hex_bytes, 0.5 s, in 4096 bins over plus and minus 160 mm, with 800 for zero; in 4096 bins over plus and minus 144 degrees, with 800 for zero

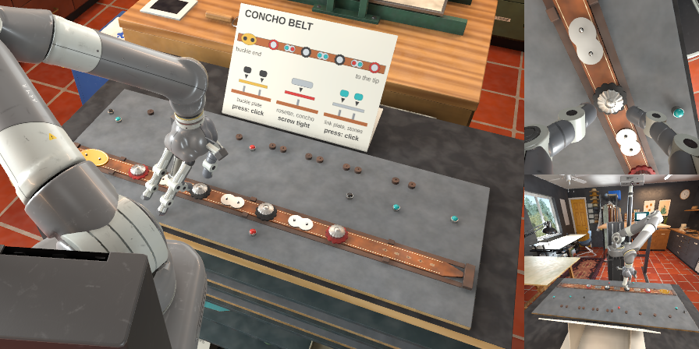R -145 890 833, 0 100 1, -71 1 -70, 35, tips 0 -30 176, 30 124 157, 0 28 178, -30 121 160. Base. Camera 958, 0 73 69, 100 -1 0

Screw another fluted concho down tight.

8B97BA7567FB7FF5E7C42800800800800800800800800800800800800800800800
